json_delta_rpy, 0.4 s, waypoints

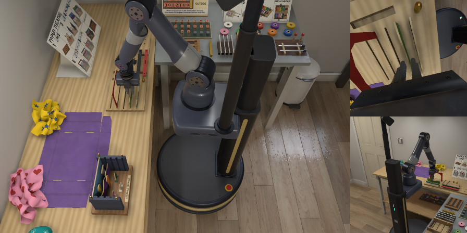R 406 -83 67, 0 0 -100, -100 -6 0, 16. Base. Camera 104 876 1293, 4 -56 -83, -100 -7 0

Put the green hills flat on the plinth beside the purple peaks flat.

{"arm": {"position": {"x": 0.6, "y": 1.7, "z": -19.6}}, "base": {"forward": 0.1, "left": -0.2, "turn_left": 0.0}}
